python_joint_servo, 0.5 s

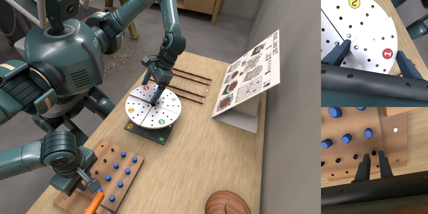R joints 130 81 -121 127 -80 93 -135, 334 -337 56, -1 0 -100, 0 -100 0, 19. L joints 135 24 -128 104 -24 65 93, 359 41 125, -31 -30 -90, -71 71 0, 98. Torso joints 256. Base. Camera 592 -429 617, -24 62 -75, 91 41 5
right.servo_j([2.265, 1.410, -2.117, 2.213, -1.403, 1.629, -2.361])
right.gripper.move(0.019)
left.servo_j([2.364, 0.412, -2.236, 1.819, -0.417, 1.138, 1.622])
left.gripper.move(0.098)
torso.move(0.256)
base.move(0.000, 0.000, 0.000)

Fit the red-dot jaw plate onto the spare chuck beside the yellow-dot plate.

left.servo_j([2.351, 0.411, -2.243, 1.828, -0.428, 1.119, 1.620])
left.gripper.move(0.089)
